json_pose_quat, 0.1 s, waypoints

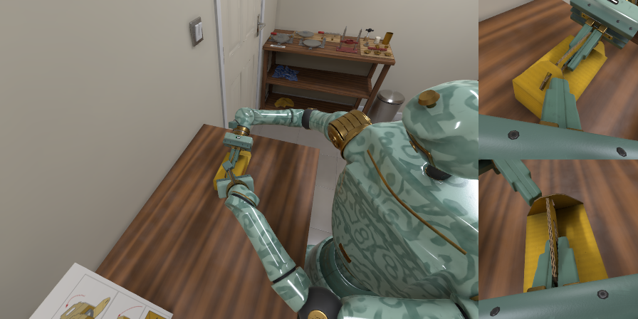R 430 -393 76, 47 74 -48, 85 -53 1, 3. L 450 -319 104, -3 -86 -50, -100 4 -1, 0. Base. Camera 539 160 712, -17 -66 -73, -97 25 -1
{"right": {"position": [0.430, -0.393, 0.076], "rotation": [0.243, -0.751, -0.417, -0.450], "gripper": 0.003}, "left": {"position": [0.450, -0.319, 0.104], "rotation": [0.356, 0.597, -0.628, 0.349], "gripper": 0.000}, "base": [0.000, 0.000, 0.000]}

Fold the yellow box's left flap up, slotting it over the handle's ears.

{"right": {"position": [0.430, -0.393, 0.074], "rotation": [0.242, -0.753, -0.418, -0.446], "gripper": 0.004}, "left": {"position": [0.448, -0.323, 0.103], "rotation": [0.358, 0.595, -0.629, 0.349]}}
